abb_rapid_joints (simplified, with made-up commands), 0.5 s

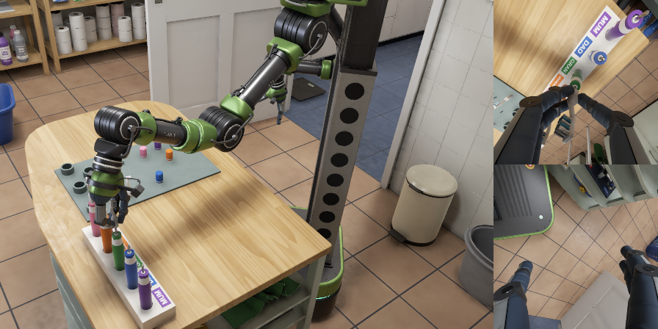R joints 0 -48 138 0 -109 0, 184 -219 760, 36 0 -93, 93 0 36, 126, tips 0 -75 146, 12 74 147, -12 74 147. L joints 55 52 69 -13 -87 -160, 461 792 1022, -1 -7 -100, 22 97 -7, 3, tips 0 10 144, 12 -11 146, -12 -11 146. Torso joints 566. Base. Camera 103 1579 1806, 6 -80 -59, -99 -12 6
T_ROB_R: MoveAbsJ [-0.3,-48.2,138.4,0.1,-108.7,0.1], v10, fine, tool0;
T_ROB_R: g_MoveTo 126.1;
T_ROB_R: Set_thumb [0.0,-74.9,145.6];
T_ROB_R: Set_index [11.5,73.7,146.7];
T_ROB_R: Set_middle [-11.5,73.7,146.7];
T_ROB_L: MoveAbsJ [54.7,52.1,68.8,-12.6,-86.9,-160.5], v10, fine, tool0;
T_ROB_L: g_MoveTo 3.1;
T_ROB_L: Set_thumb [0.0,9.6,144.4];
T_ROB_L: Set_index [11.5,-10.6,146.3];
T_ROB_L: Set_middle [-11.5,-10.7,146.2];
Set_torso [566.1];
Set_base [0.0,0.0,0.0];

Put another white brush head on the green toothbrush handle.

T_ROB_R: Set_index [11.5,73.6,146.8];
T_ROB_R: Set_middle [-11.5,73.6,146.8];
T_ROB_L: MoveAbsJ [54.6,49.6,70.9,-13.0,-84.8,-160.1], v30, fine, tool0;
T_ROB_L: g_MoveTo 0.0;
T_ROB_L: Set_thumb [0.0,-1.0,139.6];
T_ROB_L: Set_index [11.5,-1.1,142.4];
T_ROB_L: Set_middle [-11.5,-2.4,143.2];
Set_base [0.0,-0.1,0.0];
